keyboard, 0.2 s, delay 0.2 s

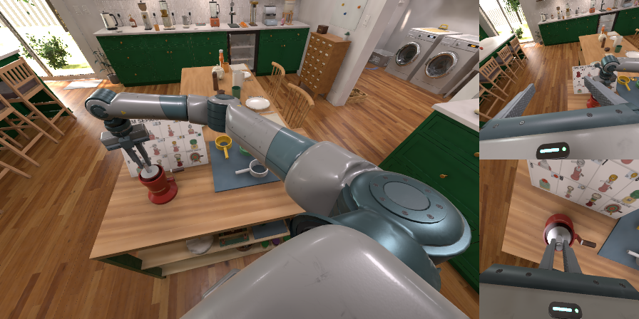R -384 496 420, 0 100 -1, 90 0 43, 19. L -557 106 143, -31 47 83, 94 3 34, 128. Base. Head -36 48. Camera 721, 0 75 67, 100 0 0

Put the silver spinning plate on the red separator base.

R> e19 x19
